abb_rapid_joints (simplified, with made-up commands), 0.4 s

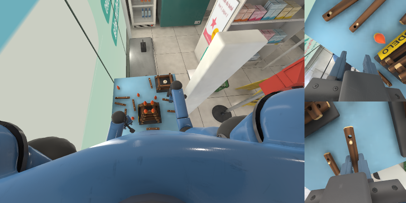R joints -1 2 98 0 -101 -71, 449 -208 58, 0 0 -100, 95 -30 0, 17. L joints -17 -26 128 0 -102 47, 265 161 84, 0 0 -100, 50 -86 0, 42. Torso joints 756. Base. Camera 89 -7 860, 41 -5 -91, -11 -99 0
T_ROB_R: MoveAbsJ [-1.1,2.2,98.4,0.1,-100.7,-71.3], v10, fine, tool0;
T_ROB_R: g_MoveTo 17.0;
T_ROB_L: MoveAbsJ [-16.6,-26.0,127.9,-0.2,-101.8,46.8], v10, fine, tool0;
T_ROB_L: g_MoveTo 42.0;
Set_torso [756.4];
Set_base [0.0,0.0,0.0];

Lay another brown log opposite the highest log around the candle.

T_ROB_R: MoveAbsJ [-3.0,15.7,87.5,0.1,-103.4,-41.5], v300, fine, tool0;
T_ROB_R: g_MoveTo 0.0;
